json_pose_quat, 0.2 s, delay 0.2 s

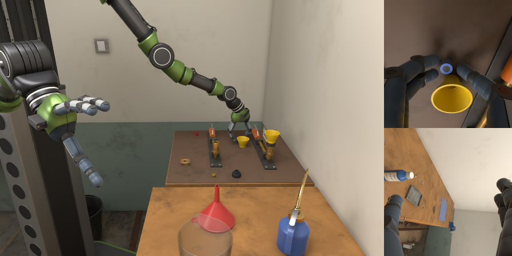R 486 -339 383, 93 -27 -24, 23 -7 97, 126, tips 0 -75 146, 12 74 147, -12 74 147. L 538 561 29, 0 0 -100, 89 45 0, 24, tips 0 21 145, 12 -20 146, -12 -20 146. Base. Camera 793 -662 582, -35 86 -38, 93 38 -1
{"right": {"position": [0.486, -0.339, 0.383], "rotation": [0.492, 0.629, 0.474, 0.371], "gripper": 0.126, "thumb": [0.000, -0.075, 0.146], "index": [0.012, 0.074, 0.147], "middle": [-0.012, 0.074, 0.147]}, "left": {"position": [0.538, 0.561, 0.029], "rotation": [0.001, -0.524, -0.852, 0.000], "gripper": 0.024, "thumb": [0.000, 0.021, 0.145], "index": [0.012, -0.020, 0.146], "middle": [-0.012, -0.020, 0.146]}, "base": [0.000, 0.000, 0.000]}

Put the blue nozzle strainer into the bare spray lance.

{"left": {"gripper": 0.014, "thumb": [0.000, 0.016, 0.145], "index": [0.012, -0.016, 0.146], "middle": [-0.012, -0.016, 0.146]}}
